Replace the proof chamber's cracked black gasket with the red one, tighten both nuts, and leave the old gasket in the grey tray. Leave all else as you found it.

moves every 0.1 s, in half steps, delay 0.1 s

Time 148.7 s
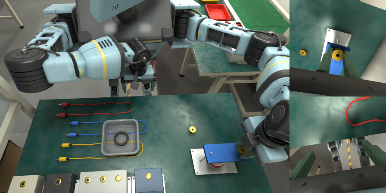C556 R497652359500600501401500489110e427584326 L578631287500600500501500400025e599592359

L499500502498614499500
L499500502499614502500
L499500502499614502500e502502501
L499500502500614500500
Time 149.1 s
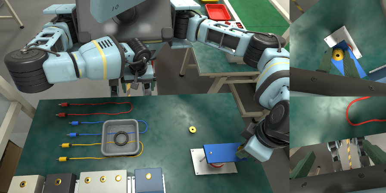C556 R497652359500600501401500489110e427585326 L578632287500600500425500434025e600593359

L499500502498610499514
L499500502499576502500
L499500502500532500500
L500500500500506500500
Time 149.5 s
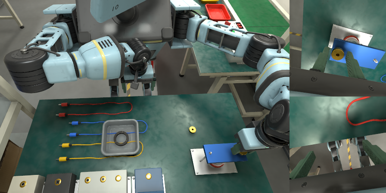C556 R497652359500600501401500489110e427585326 L578632287500600500400500492039e600594359

hold
hold
L500500500500452500500e501494503
L500500500500404500500
L500500500500388500500e501494503
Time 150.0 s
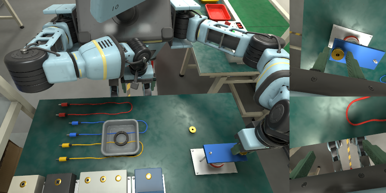C556 R497652359500600501401500489110e427584326 L578632287500600500402500479039e600594359

L502502501502388501500
L500498500502386501500
L500500500502386501500e499494502
L500500500502386501500
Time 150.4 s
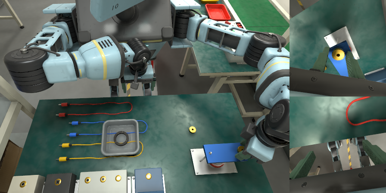C556 R497652359500600501401500489110e427584326 L578631287500600500451500413039e600593359

L500500500500386500500
L500500500500388500500e501494503
L501500498502388501500
L501498498502386501500e496488500
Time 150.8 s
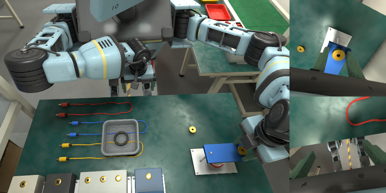C556 R497652359500600501401500489110e427584326 L578632287500600500533500406039e600592359

L500502500502386501500
L499500502502386501500
L500498500502386501500
L500500500500384500500e501494503
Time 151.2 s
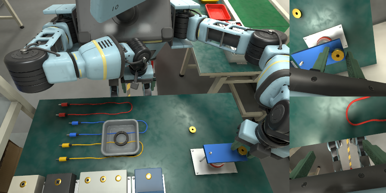C556 R496652359500600501401500489110e427585326 L578632287500600500593500463039e600591359

L500500500500384500500
L500500500502382501500e498488504
L500502500502380501500
L500500500502380501500
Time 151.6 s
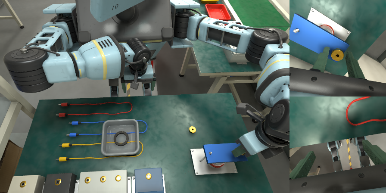C556 R497652359500600501401500489110e427584326 L578632287500600500588500547039e599589360

L500500500500380500500e499492502
L500500500500382500500
L500498500502382501500
L500500500502380501500e497492501
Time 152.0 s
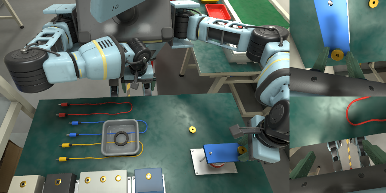C556 R497652359500600501401500489110e427585326 L578632287500600500518500598039e599588360

L500500500500382500500
L500498500500400500461
L500500500500444500500
hold
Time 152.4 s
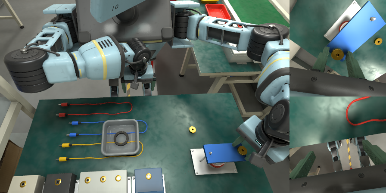C556 R496652359500600501401500489110e427585326 L578631287500600500438500579038e599587360

hold
L500502500500520500500
L500502500500566500500e498496499
L500502500500602500500
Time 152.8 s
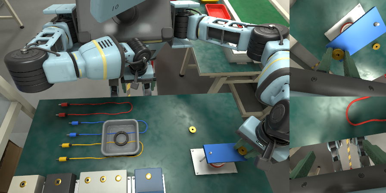C556 R497652359500600501401500489110e427585326 L578631287500600500437500577026e599587360

L500502500500618500500
L500502500498620499500
L499502502498620499500e503506499
L499502502498620499500
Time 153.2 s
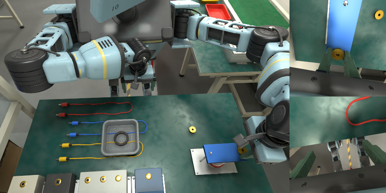C556 R497652359500600501401500489110e427585326 L578631287500600500513500599026e599588360

L499502502498620499500
L499502502500620500500e502504501
L499502502500620500500
L499502502500620500500
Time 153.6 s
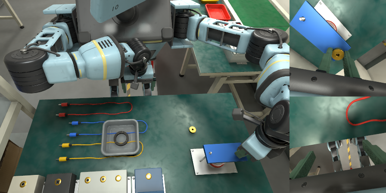C556 R497652359500600501401500489110e427585326 L578631286500600500586500551025e599589360

L498502504500622500500e504508502
L500502504500618500500
L501502503500616500500
L501502503500614500500e502504501
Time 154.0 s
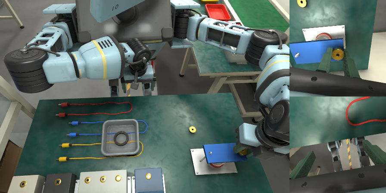C556 R497652359500600501401500489110e427585326 L578631286500600499594500465025e600591359

L501502503500614500500
L501502503500614500500
L501502503498614499500e502500501
L501502503498614499500
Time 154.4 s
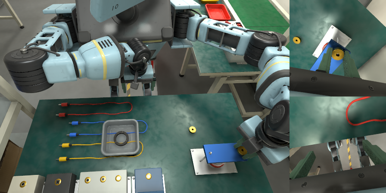C556 R496652359500600501401500489110e427584326 L578631287500600500535500406025e599592359

L501502503498614499500
L501502503498614499500
L502502501498614499500e502502501
L500502500498614499500
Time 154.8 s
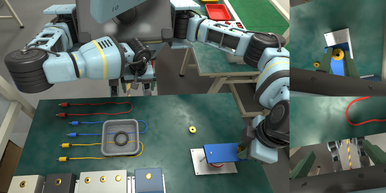C556 R497652359500600501401500489110e427585326 L578632287500600500452500412025e600593359

L500502500498614499500
L500502500498612499514e502502501
L500502500499580502500
L500502500499534502500
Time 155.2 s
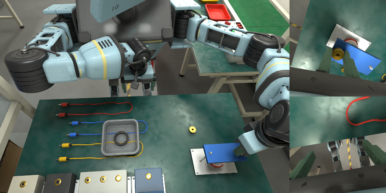C556 R497652359500600501401500489110e427585326 L578632287500600500402500478025e600594359

hold
hold
hold
L500500500500452500500
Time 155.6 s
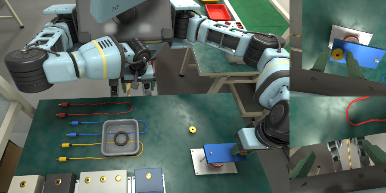C556 R497652359500600501401500489110e427585326 L578632287500600500400500493039e600594359

L500500500503404499500
L500500500503388499500e497492501
L500500500500386500500
L500498500500388500500
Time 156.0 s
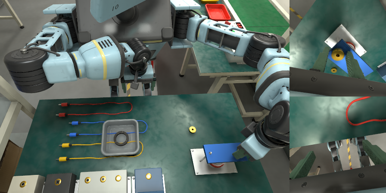C556 R497652359500600501401500489110e427585326 L578632287500600500426500433039e600593359

L500502500502386501500e498496499
L500500500502386501500
L500498500500386500500
L500498500500386500500e501496503
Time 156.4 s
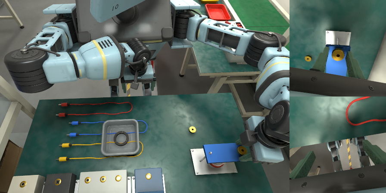C556 R496652359500600501401500489110e427585326 L578632287500600500502500400039e600593359

L500500500502386501500
L500500500502386501500e499494502
L500502500502386501500
L500500500500386500500e499488502
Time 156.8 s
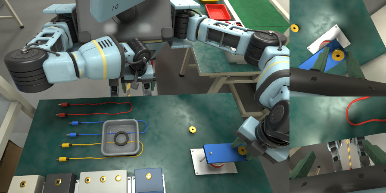C556 R497652359500600501401500489110e427585326 L578632287500600500577500436039e600592359

L500500500500386500500
L500498500502386501500
L500500500502384501500
L500502500502380501500e500492504
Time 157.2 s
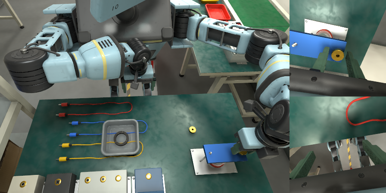C556 R496652359500600501401500489110e427585326 L578632287500600500599500516039e600590360

L500500500500382500500
L500498500500380500500
L500500500502380501500e497492501
L500502500502382501500
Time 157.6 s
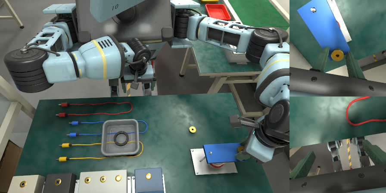C556 R497652359500600501401500489110e427584326 L578632287500600500549500587039e599589360

L501500498500380500500
L500500500500380500500e499490502
L500500500502380501500
L500498500502400501461
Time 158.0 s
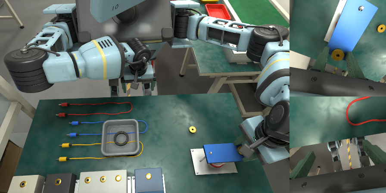C556 R497652359500600501401500489110e427584326 L578632287500600500462500593039e599587360

L500500500500446500500
L500500500
hold
L500500500500518500500
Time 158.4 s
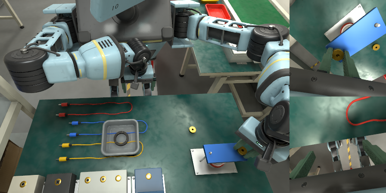C556 R497652359500600501401500489110e427584326 L578632287500600500433500574024e599587360

L500500500500564500500e499498502
L500500500498604499500
L500500500498618499500
L500500500498618499500e503508499
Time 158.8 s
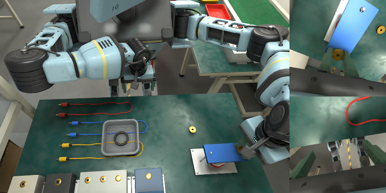C556 R497652359500600501401500489110e427585326 L578632287500600500480500598024e599587360

L500500500498620499500
L499500502497620501500e503502499
L499500502499620502500
L499500502500620500500
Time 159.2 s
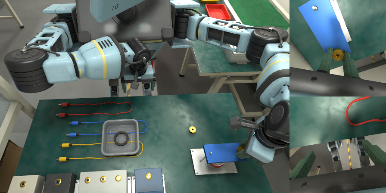C556 R497652359500600501401500489110e427584326 L578632287500600500564500577024e599589360

L499500502499620502500e501504498
L499500502499620502500
L499500502498620499500
L499500502497620501500
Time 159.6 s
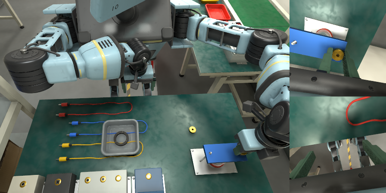C556 R496652359500600501401500489110e427585326 L578632287500600500600500498024e599590359

L499500502500616500500e501500503
L501500503500614500500
L501500503500614500500
L501500503498614499500
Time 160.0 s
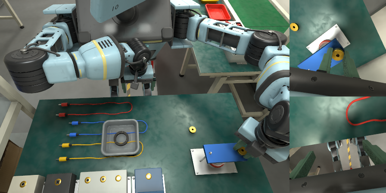C556 R496652359500600501401500489110e427585326 L578632287500600500563500422024e599591359

L501500503498614499500e504504502
L499500502498614499500
L499500502498614499500e503500504
L499500502498614499500
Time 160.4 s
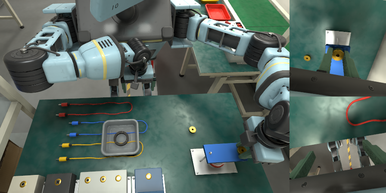C556 R497652359500600501401500489110e427584326 L578632287500600500482500402024e600593359

L499500502498614499500
L499500502500616500500e501502503
L499500502500614500500
L499500502500612500515
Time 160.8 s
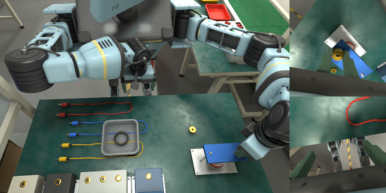C556 R497653359500600501401500489110e427584326 L578632287500600500414500449024e600593359

L499500502499580502500
L500500500499534502500
hold
hold
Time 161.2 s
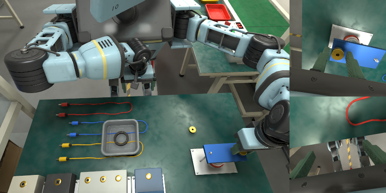C556 R497652359500600501401500489110e427585326 L578632287500600500400500493039e600595359

hold
L500500500500452500500e501494503
L500500500501404498500
L500500500501388498500e499494502
L500500500500386500500
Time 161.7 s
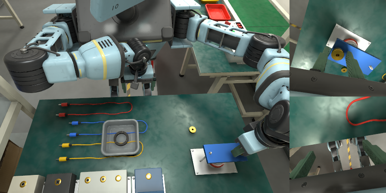C556 R497652359500600501401500489110e427584326 L578632287500600500409500459039e600594359

L500498500500386500500e499492502
L502500501502386501500
L500500500502384501500
L500500500500384500500e500496500
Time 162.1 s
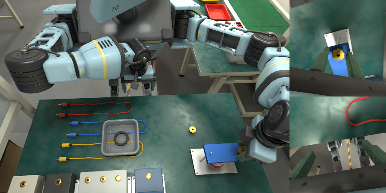C556 R496652359500600501401500489110e427585326 L578632287500600500470500405039e600593359

L500500500500386500500
L500498500500386500500e499490502
L500500500502384501500
L500500500502392501461
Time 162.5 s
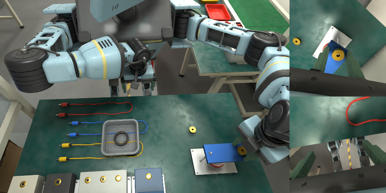C556 R497652359500600501401500489110e427584326 L578632287501600500553500415039e600592359

L500502500500434500500
L500500500500478500500
hold
L500500500500508500500
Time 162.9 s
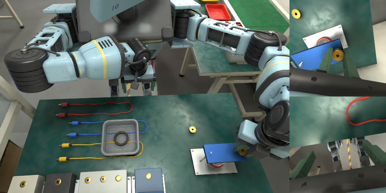C556 R497652359500600501401500489110e427584326 L578632287500600500588500453024e600592359

L500500500500548500500e499494502
L500500500500590500500
L500500500498610499500
L497500501497614501500e503504499
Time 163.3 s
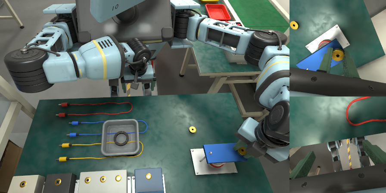C556 R496652359500600501401500489110e427585326 L578632287500600500567500425024e599591359

L497500501500614500500
L497500501500614500500
L497500501498614499500e502504501
L499500502498616499500
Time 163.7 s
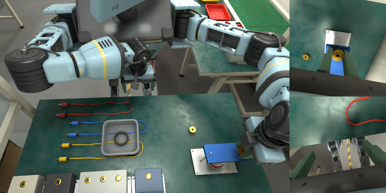C556 R497652359500600501401500489110e427584326 L578632287500600500488500401024e600593359

L499500502499616502500
L499500502499616502500e502500501
L497500501500616500500
L499500502498606499500
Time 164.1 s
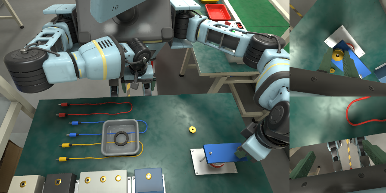C556 R496652359500600501401500489110e427585326 L578632287500600500416500445024e600594359

L499500502499566502500
L498500504500524500500
hold
hold
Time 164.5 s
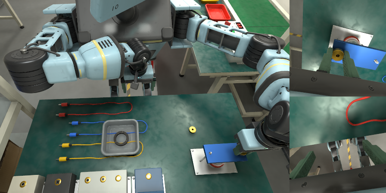C556 R497652359500600501401500489110e427585326 L578632287501600500400500493024e600594358

L499500502500500500500
hold
hold
hold
L500500500500500500500
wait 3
L500500500500500500516
hold
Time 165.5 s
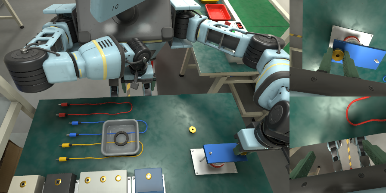C556 R497652359500600501401500489110e427585326 L578632287501600500400501494024e600594358

hold
hold
hold
L499486502
L499464502500498500500
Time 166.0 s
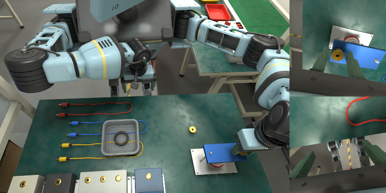C556 R497652359500600501401500489110e427585326 L578632287501600500400501494040e600594358

L487456514500482500500
L469468534502458501500
L456490550502438501500e520478527
L448510559500426500500e524470533
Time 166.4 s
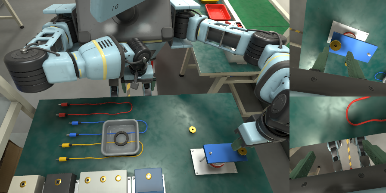C556 R496652359500600501401500489110e427585326 L575625290500600500402500478040e600592359

L443524564500420500500e525484532
L447536561502418501500e522500524
L449546556502416501500e516504517
L454560551502412501500e515502516
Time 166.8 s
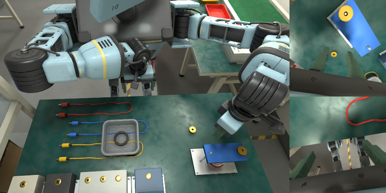C556 R496652359500600501401500489110e427585326 L563629303501600500430500428040e605588366

L458572547501410503500e511508510
L466572539501416503500e509516504
L471562533502428501500e504512500
L482538520502454501500e503510499
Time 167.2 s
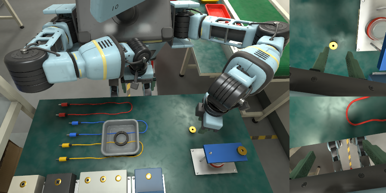C556 R496652359500600501401500489110e427585326 L554644313500600500487500401040e607590368

L492514507500482500500e499504497
hold
L500500500
hold
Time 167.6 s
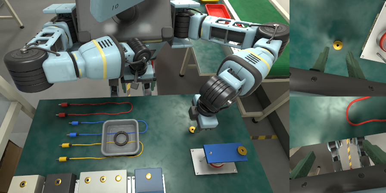C556 R497652359500600501401500489110e427584326 L551648315500600500507500400040e607591368

L500516500
L501536498
L501546498
L500542500
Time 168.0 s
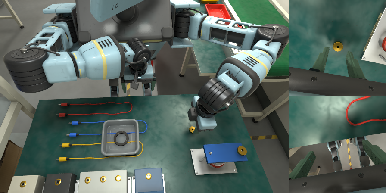C556 R496652359500600501401500489110e427584326 L551652315500600500507500400040e608593367

L500534500
L500528500
L500516500
hold
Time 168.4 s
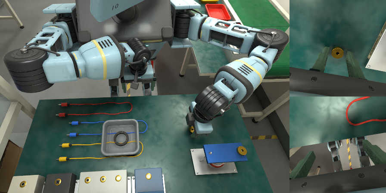C556 R497652359500600501401500489110e427584326 L551660315500600500507500400040e608596366

hold
L500500500500500500460
hold
hold
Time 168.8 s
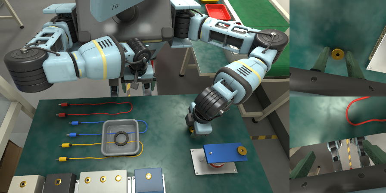C556 R497652359500600501401500489110e427584326 L551661315500600500507500400031e608597366

hold
hold
hold
L500488500500478500500e499490502
L500476500500456500500e500484504
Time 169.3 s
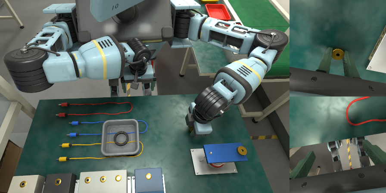C556 R497652359500600501401500489110e427584326 L551661315500600500509500400025e608597366

L500466500500444500500e496480503
L500462500502442501500e496480503
L501452494502450501500e495476502
L501448485500456500500e493472501
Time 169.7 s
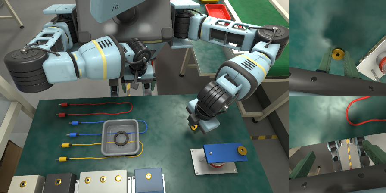C556 R497652359500600501401500489110e427585326 L551653315500600500548500412025e607593367

L500448480500434500500e488474497
L501452478500406500500e485472495
L501452474500394500500e483472494
L502450472500390500500e479468492
